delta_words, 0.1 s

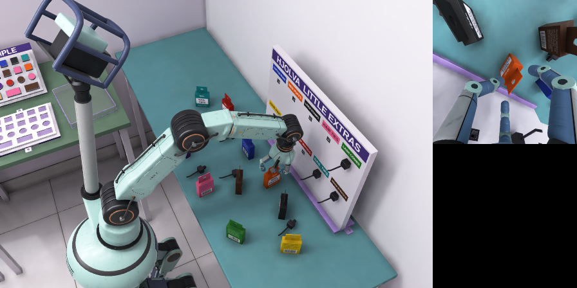R 204 1283 956, -6 99 9, -53 -11 84, 62, tips 0 -10 147, 46 27 147, -47 27 147. Base. Camera 2231, -2 76 64, 100 2 0

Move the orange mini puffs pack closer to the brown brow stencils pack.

R down 19 open 1t500500500i500500500m500500500 B500500500
